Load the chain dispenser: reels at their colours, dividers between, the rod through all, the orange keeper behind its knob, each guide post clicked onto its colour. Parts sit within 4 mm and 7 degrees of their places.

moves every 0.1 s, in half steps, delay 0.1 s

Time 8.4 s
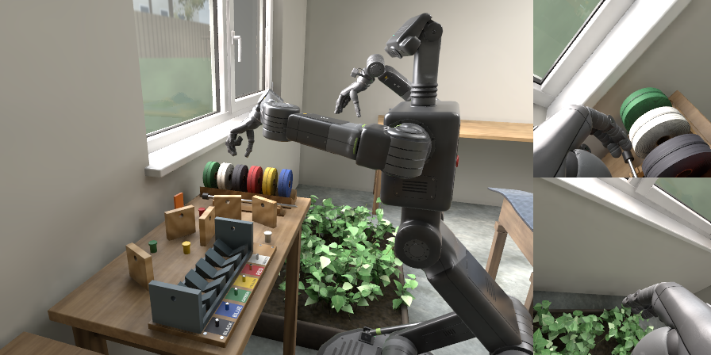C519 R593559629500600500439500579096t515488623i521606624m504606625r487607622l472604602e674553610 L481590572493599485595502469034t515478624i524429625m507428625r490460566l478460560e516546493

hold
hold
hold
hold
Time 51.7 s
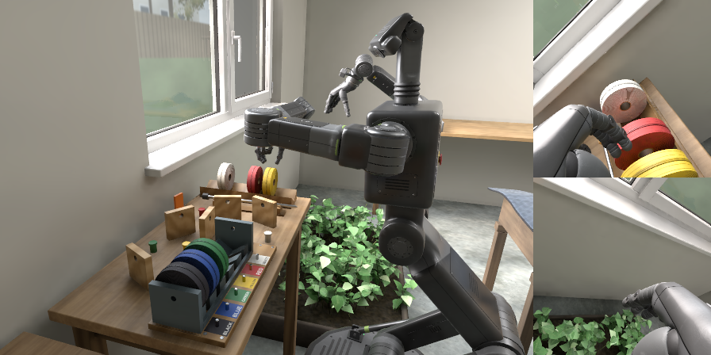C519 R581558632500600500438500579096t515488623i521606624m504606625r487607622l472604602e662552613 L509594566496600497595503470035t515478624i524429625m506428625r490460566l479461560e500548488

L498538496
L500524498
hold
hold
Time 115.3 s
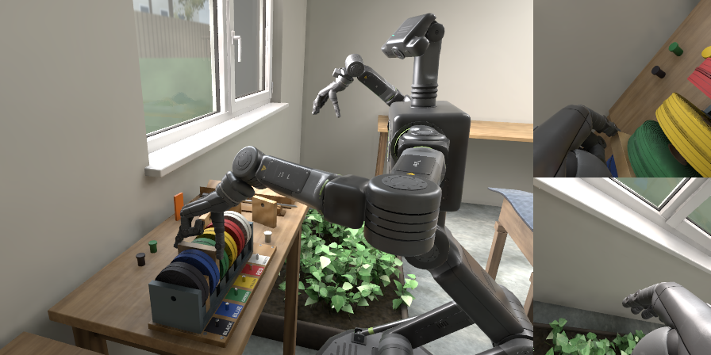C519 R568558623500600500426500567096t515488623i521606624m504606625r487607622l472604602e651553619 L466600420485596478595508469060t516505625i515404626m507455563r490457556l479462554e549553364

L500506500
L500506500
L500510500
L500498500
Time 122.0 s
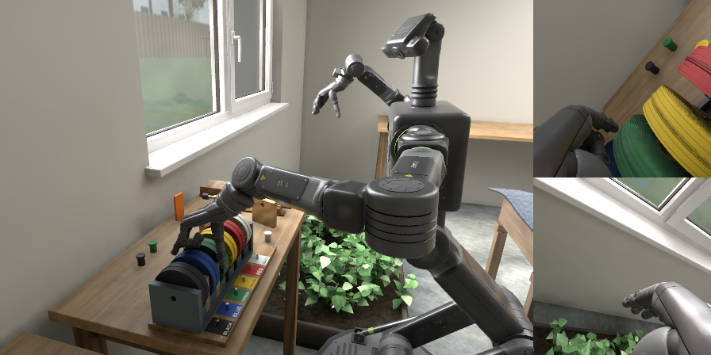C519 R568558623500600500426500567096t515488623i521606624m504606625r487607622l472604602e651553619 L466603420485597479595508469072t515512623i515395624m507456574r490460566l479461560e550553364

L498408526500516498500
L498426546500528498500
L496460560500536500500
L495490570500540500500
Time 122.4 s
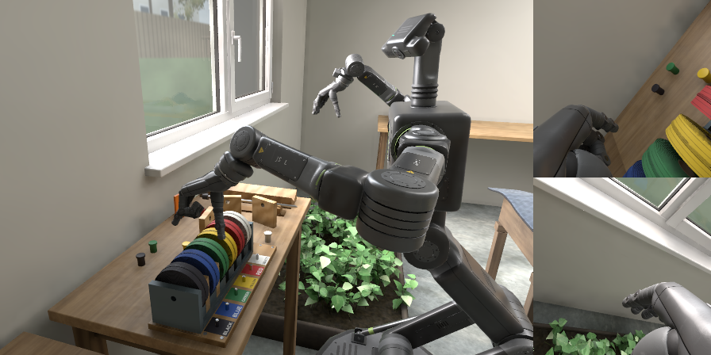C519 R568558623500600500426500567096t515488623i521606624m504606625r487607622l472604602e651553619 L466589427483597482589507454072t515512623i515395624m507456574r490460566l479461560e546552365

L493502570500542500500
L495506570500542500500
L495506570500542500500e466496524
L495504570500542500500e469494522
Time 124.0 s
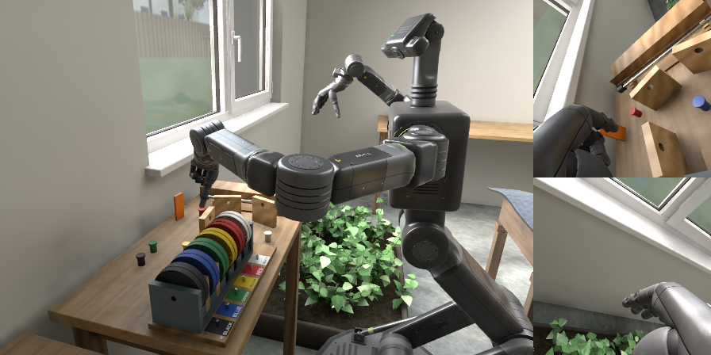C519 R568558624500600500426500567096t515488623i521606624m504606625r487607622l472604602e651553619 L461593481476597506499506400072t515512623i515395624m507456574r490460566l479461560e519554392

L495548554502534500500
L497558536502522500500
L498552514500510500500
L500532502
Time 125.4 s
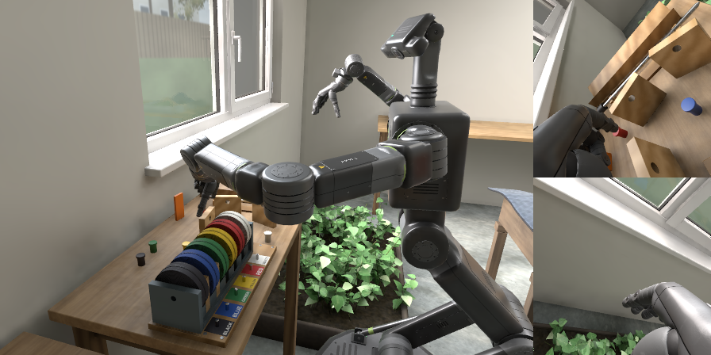C519 R568558624500600500426500567096t515488623i521606624m504606625r487607622l472604602e651553619 L461605490478597511479506402072t515512623i515395624m507456574r490460566l479461560e513562404

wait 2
L498518498
L498536498
L500546498e502516500
L500538498e502512500
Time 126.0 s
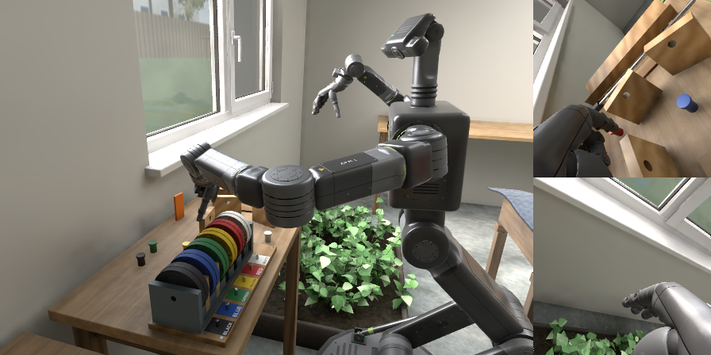C519 R568558624500600500426500567096t515488623i521606624m504606625r487607622l472604602e651553619 L460610490478597511479506402072t515512623i515395624m507456574r490460566l479461560e513563404

L500524498e502506500
hold
hold
hold
hold
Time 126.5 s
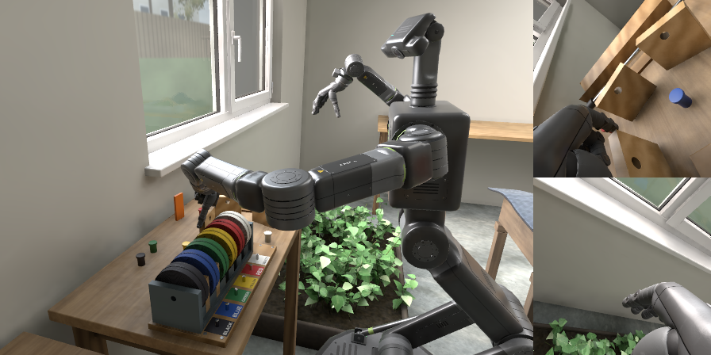C519 R568558624500600500426500567096t515488623i521606624m504606625r487607622l472604602e651553619 L460614490478597511479506402072t515512623i515395624m507456574r490460566l479461560e514565404

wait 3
Lt500498501i500502501
Lt500493502i500510502
Lt500494501
Lt500494501i500504501
Lt500495501i500503501
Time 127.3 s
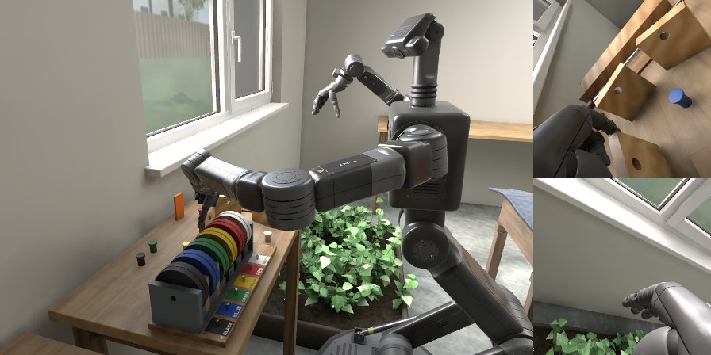C519 R568558624500600500426500567096t515488623i521606624m504606625r487607622l472604602e651553619 L460614490478597511479506402063t515507624i515402625m507456574r490460566l479461560e514565404

Lt500490502i500510502m500500498r500499498l500499498
Lt500485503i500517503m500500497r500500497l501500497
Lt500484503m500500497l501500497
Lt500483502i501517501m500500497r500500497l501500497
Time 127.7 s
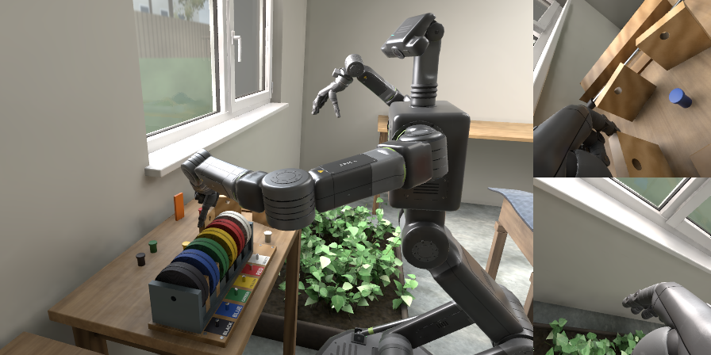C519 R568558624500600500426500567096t515488623i521606624m504606625r487607622l472604602e651553619 L460614490478597511479507402062t515506625i515402626m507456571r491460563l479461557e514565404

Lm500500497r500500497
Lm500500497r500500497l500500498
Lm500500497r499500497l500500498
L500496498t500480502i500520502m500500497l500500498
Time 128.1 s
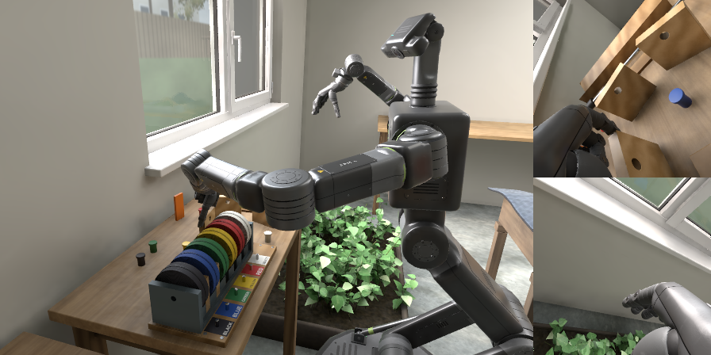C519 R568558624500600500426500567096t515488623i521606624m504606625r487607622l472604602e651553619 L460614490478597511479506402060t515505625i515404625m507456567r490460560l479461554e514565404

L502494498t501474502i501526502m500500497r500499498l500499498
L500490498t501473502i501527501m500500497r500499498
L500482498m500499498l500499499
L500466498r500499499l500499499
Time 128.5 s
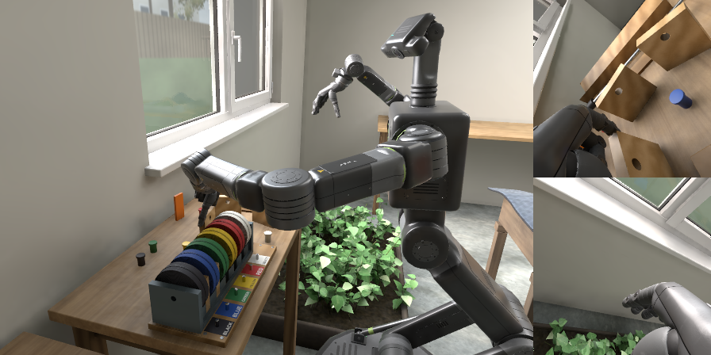C519 R568558624500600500426500567096t515488623i521606624m504606625r487607622l472604602e651553619 L460613490478597511479506402060t515504625i515404626m507456564r490459557l479460552e514564404

L502438498m500499499
L500412498502498500500r500499499l500499499
L501392490500494500500
L505388478500486500500e505444478
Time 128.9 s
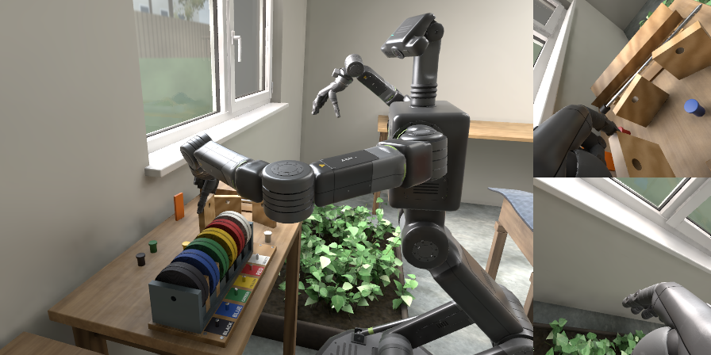C519 R568558624500600500426500567096t515488623i521606624m504606625r487607622l472604602e651553619 L460598490478597511481507402060t515505625i515405626m507455563r490458556l478459551e513558403

L509398463500474500500r499499499
L511420449500464500500
L512446441500458500500
L510462439500456500500
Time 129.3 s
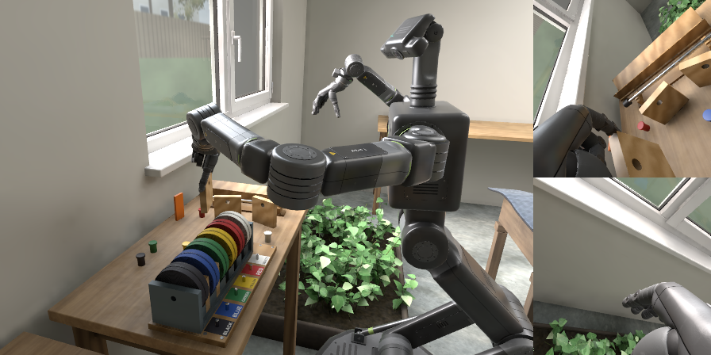C519 R568558624500600500426500567096t515488623i521606624m504606625r487607622l472604602e651553619 L462583483476597507498506400060t515505625i515405626m507455562r490457556l478458551e516551397

L512472441500458500500
L510474441500458500500
L512476441500458500500
L510474441500456500500
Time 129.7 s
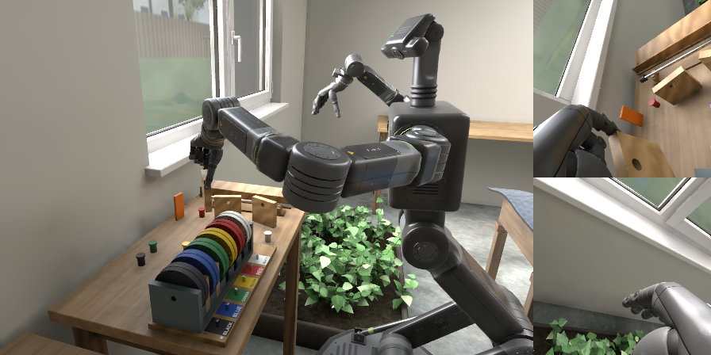C519 R568558624500600500426500567096t515488623i521606624m504606625r487607622l472604602e651553619 L464577471475597499526506404060t515505625i515405626m507455562r490457556l478458551e523548387

L510474441500456500500
L510474441500458500500e533484466
L510474441500458498500
L510474441500458498500
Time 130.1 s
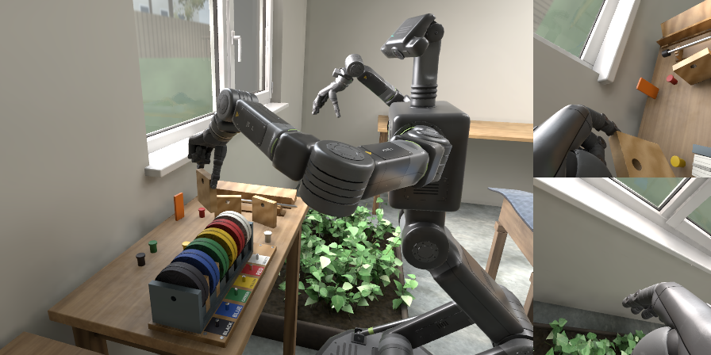C519 R568558623500600500426500567096t515488623i521606624m504606625r487607622l472604602e651553619 L466572458476597492556507417060t515505625i515405626m507455562r490457556l478458551e531544378

L510474443500456500500
L510474443500456500500
L510474443500458500500
L510474441500458500500
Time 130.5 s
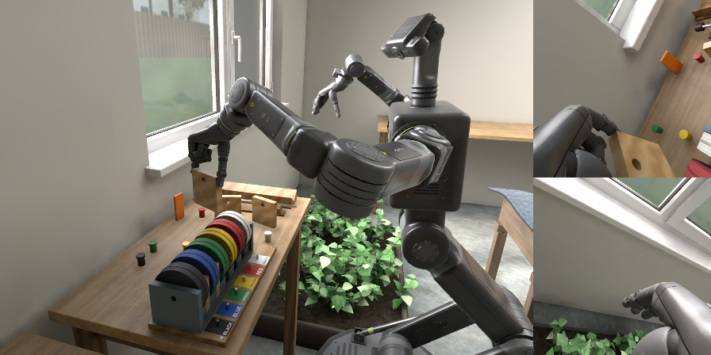C519 R568558623500600500426500567096t515488623i521606624m504606625r487607622l472604602e651553619 L468568448479597486575507434060t515505625i515405626m507455562r490457556l478458551e534544375

L508476441500458500500
L508488443498458500500
L507520446498462500500
L506550456498468500500
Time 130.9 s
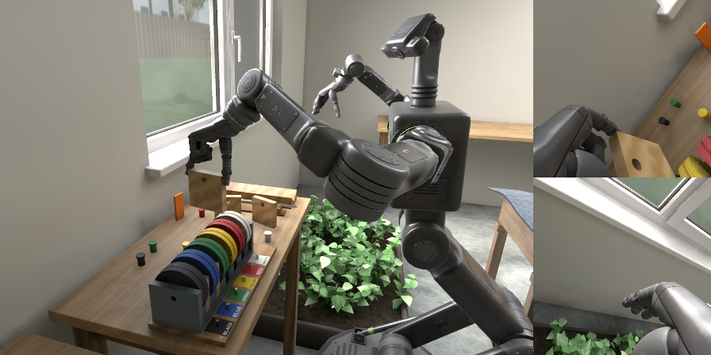C519 R568558623500600500426500567096t515488623i521606624m504606625r487607622l472604602e651553619 L470566436484597480591507460060t515505625i515405626m507455562r490457556l478458551e539544371

L504564472500480500500
L502554488
L500532498500498500500
hold
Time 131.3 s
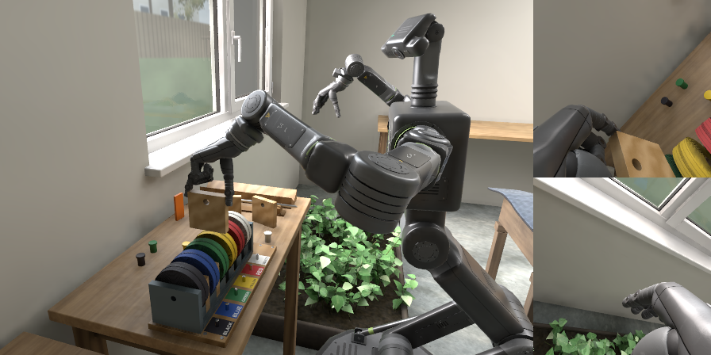C519 R568558623500600500426500567096t515488623i521606624m504606625r487607622l472604602e651553619 L471576432486597479595507469060t515505625i515405626m507455562r490457556l478458551e541547369

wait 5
L498500500
hold
hold
hold
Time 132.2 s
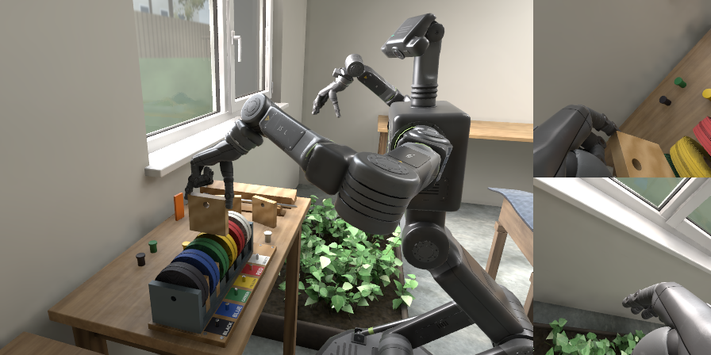C519 R568558623500600500426500567096t515488623i521606624m504606625r487607622l472604602e651553619 L471577432486597479595507468060t515505625i515405626m507455562r490457556l478458551e541547369

Ll501502502
hold
hold
Ll502501502
Ll502501502
Ll501501502
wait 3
L498508502498498500500
L496518501
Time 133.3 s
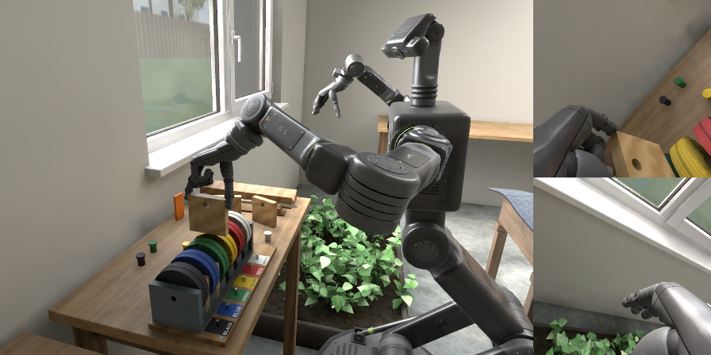C519 R568558623500600500426500567096t515488623i521606624m504606625r487607622l472604602e651553619 L471577432486597479595507469060t515505625i515405626m507455562r490457556l479462554e541547369

L496534501
L498546500
L500560498e507506495
L500566498
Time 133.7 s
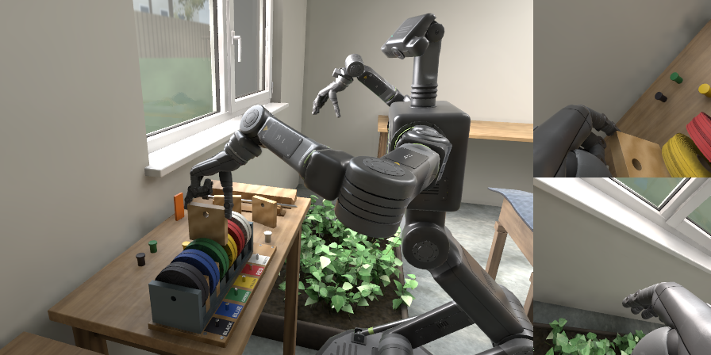C519 R568558623500600500426500567096t515488623i521606624m504606625r487607622l472604602e651553619 L470584432486597478595507469060t515505625i515405626m507455562r490457556l479462554e541548369

L500564500
L500558500
L498548500
L498540498
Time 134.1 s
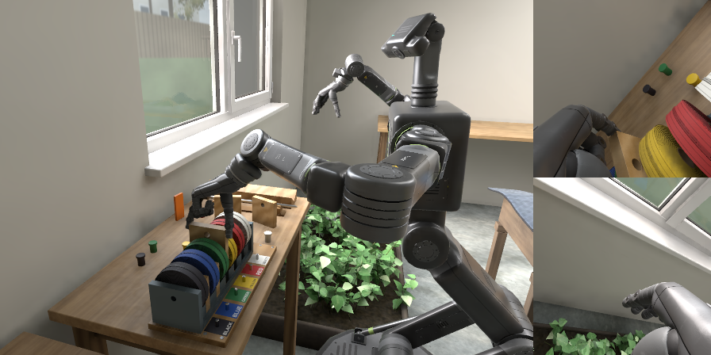C519 R568558623500600500426500567096t515488623i521606624m504606625r487607622l472604602e651553619 L470597432486597478595506469060t515505625i515405626m507455562r490457556l479462554e542551368

L500524500
hold
hold
hold
hold
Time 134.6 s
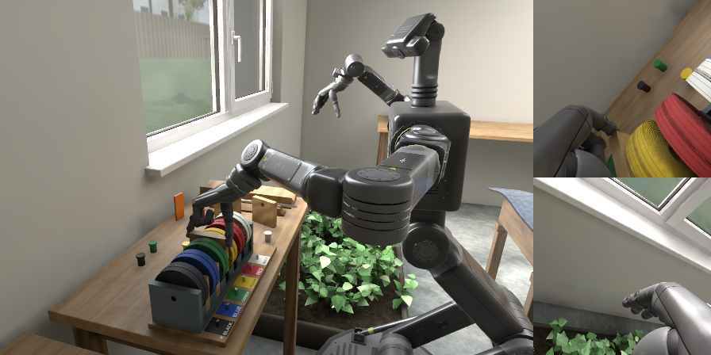C519 R568558623500600500426500567096t515488623i521606624m504606625r487607622l472604602e651553619 L470601432486597478595507469060t515505625i515405626m507455562r490457556l479462554e542552368

L498502498
L500504498
L500506498
L500506500
L500506500
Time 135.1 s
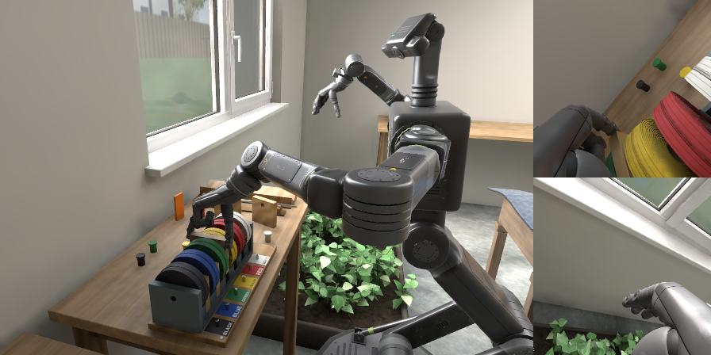C519 R568558623500600500426500567096t515488623i521606624m504606625r487607622l472604602e651553619 L470602432486597478595507469060t515505625i515405626m507455562r490457556l479462554e542552368

L500506500
L500508500
L500510500
L498512500
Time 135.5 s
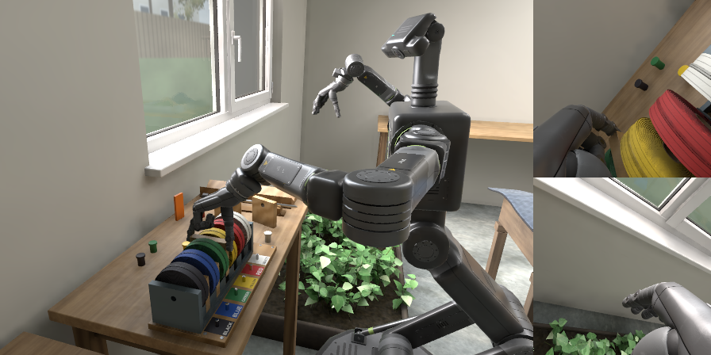C519 R568558623500600500426500567096t515488623i521606624m504606625r487607622l472604602e651553619 L470603432486597478595507469060t515505625i515405626m507455562r490457556l479462554e542552368

L498512500
L500510500
L500510500
L500510500
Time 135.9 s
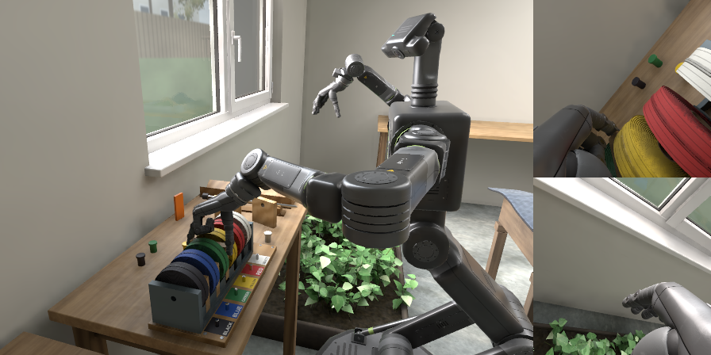C519 R568558623500600500426500567096t515488623i521606624m504606625r487607622l472604602e651553619 L470606432486597478595507469060t515505625i515405626m507455562r490457556l479462554e542553368

L500510500
L500506500
hold
hold
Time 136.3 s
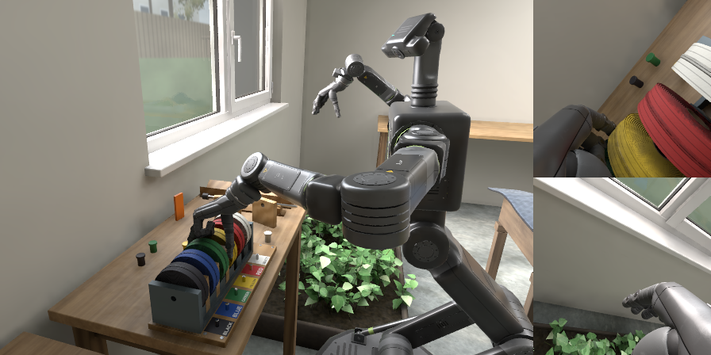C519 R568558623500600500426500567096t515488623i521606624m504606625r487607622l472604602e651553619 L470608432486597478595507469060t515505625i515405626m507455562r490457556l479462554e542553368

hold
Lt500486502i500513501
L498496500t501500500i500501500l500500501
Lt500501500i500499500l500500501
Lt500502500i500499501l501500500
Li500499501l501500500
Lt500502500i500497500m500500501r500501501
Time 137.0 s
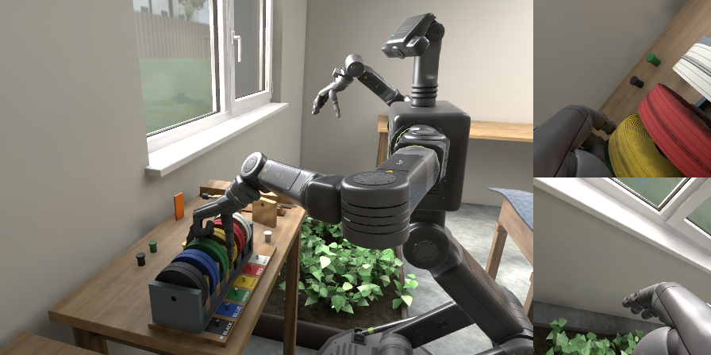C519 R568558623500600500426500567096t515488623i521606624m504606625r487607622l472604602e651553619 L470607432486597478595507469065t515507624i515402626m507455562r489457556l479462555e542553368

Lt500504499i500494498m500501505r500501502l500500502
L500500500i500494498m500501506r500502506l500500503
Lm500500506r500501505
Lm500500506l501499503
